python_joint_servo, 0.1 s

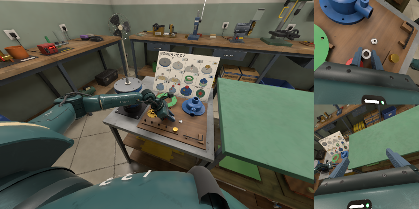R joints 104 121 -37 111 -63 92 10, 214 -502 483, 86 4 -50, -4 -99 -14, 110. L joints 61 43 -77 96 -98 46 -23, 513 84 27, 25 -59 -77, -92 -38 0, 26. Torso joints 323. Base. Head 20 42. Camera 107 29 497, 69 26 -68, 35 -94 0
right.servo_j([1.815, 2.108, -0.641, 1.946, -1.104, 1.613, 0.174])
right.gripper.move(0.110)
left.servo_j([1.057, 0.754, -1.348, 1.668, -1.702, 0.810, -0.400])
left.gripper.move(0.026)
torso.move(0.323)
base.move(0.000, 0.000, 0.000)
head.move(0.355, 0.741)

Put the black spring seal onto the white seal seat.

left.servo_j([1.070, 0.761, -1.341, 1.681, -1.694, 0.826, -0.393])
left.gripper.move(0.000)
head.move(0.353, 0.741)
